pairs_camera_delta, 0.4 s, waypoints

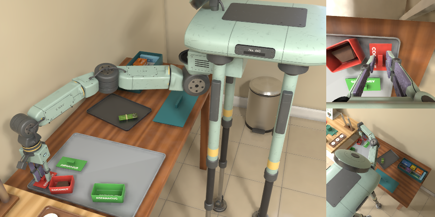R -452 254 1254, 5 80 59, -95 -15 28, 28. Base. Camera 961, -5 -80 -60

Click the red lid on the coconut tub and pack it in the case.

position x=+0 y=+0 z=+0 grip=-28 | base forward=+0 left=+0 turn_left=+0.0
